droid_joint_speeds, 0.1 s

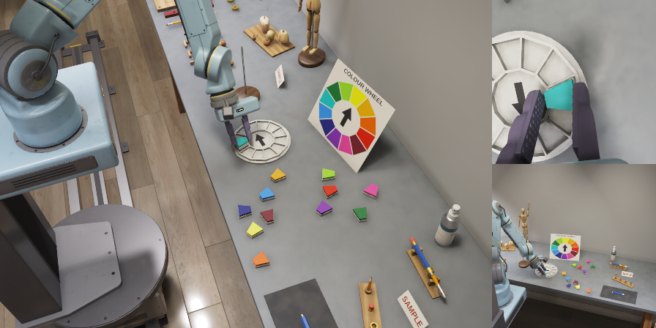R joints -30 64 -35 124 137 -3 142, 465 -92 690, 4 -54 -84, -100 -8 0, 29. Torso joints 468. Camera 271 -939 1576, 16 64 -75, 95 -32 -7

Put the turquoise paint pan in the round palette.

[-0.01, 0.07, 0.00, -0.02, 0.01, 0.04, 0.01, 0.67, 0.000]
